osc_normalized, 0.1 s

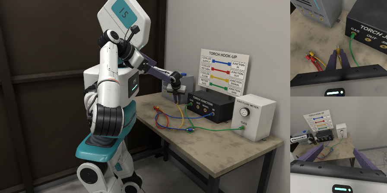R 292 -130 1285, 62 61 -50, 55 -79 -29, 128. L 350 515 914, 9 49 -87, 98 -19 -1, 16. Base. Camera 411 -998 1470, -19 93 -33, 98 21 1

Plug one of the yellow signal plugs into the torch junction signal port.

[0.000, 0.000, 0.000, 0.000, 0.000, 0.000, -1.00, 0.097, -0.070, 0.006, -0.004, 0.002, -0.103, 1.00, 0.000, 0.000, 0.000]
